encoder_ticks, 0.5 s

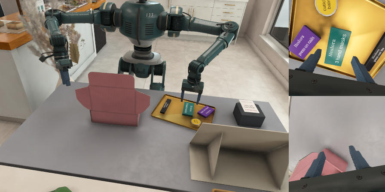R joints 96 62 -102 97 -90 63 -99, 529 -300 183, 29 17 -94, -66 -67 -33, 60. L joints 97 68 -123 110 -97 64 -145, 393 345 69, 0 0 -100, -12 -99 0, 75. Torso joints 409. Base. Camera 1355 221 720, -82 -12 -56, -16 99 3
3137,2749,887,3156,1025,2765,926,60,3151,2824,650,3294,949,2782,401,75,409,0,0,2048

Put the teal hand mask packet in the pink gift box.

3137,2749,887,3156,1025,2765,926,60,3074,2785,638,3242,917,2705,416,75,409,0,0,2048
